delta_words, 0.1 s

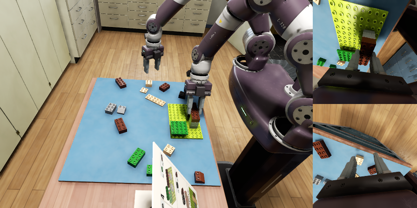R 13 534 819, 0 100 1, 85 0 53, 52. L 191 542 543, 1 94 -35, 100 0 2, 32. Base. Camera 1495, 5 69 72, 100 -7 0

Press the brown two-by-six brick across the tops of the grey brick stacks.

R right 0 L down 2 tipaway 0 open 8 B500500500
